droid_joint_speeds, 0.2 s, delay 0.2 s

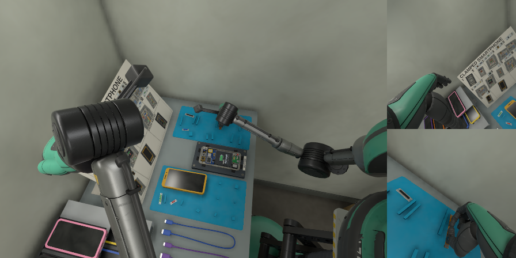R joints 15 14 3 98 -24 -102 72, 455 -408 866, 0 0 -100, 11 -99 0, 0, tips 18 39 106, 20 52 108, 7 44 69, -9 40 61, -21 40 55. L joints 90 9 -46 70 39 -103 39, 603 40 1253, 0 0 -100, -100 0 0, 96, tips 15 12 123, 21 -106 124, 4 -106 125, -13 -107 122, -28 -104 102. Torso joints 323. Base. Camera 377 127 1617, 20 -51 -84, -94 -35 -1

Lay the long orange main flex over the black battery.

[-0.33, 0.14, -0.08, 0.56, 0.35, 0.17, -0.54, 1.00, 0.000, 0.000, 0.000, 0.000, 0.000, 0.000, 0.000, 0.000, -0.007, -0.002, 0.002, -0.005, -0.001, 0.004, -0.005, 0.00, 0.00, 0.00, 0.00, 0.00, 0.00, 0.00, 0.00, 0.000, 0.000, 0.000, 0.000, 0.000, 0.000, 0.000, 0.000, 0.000, 0.000, 0.000, 0.000, 0.000, 0.000, 0.000, 0.001, 0.000, 0.000, 0.00]
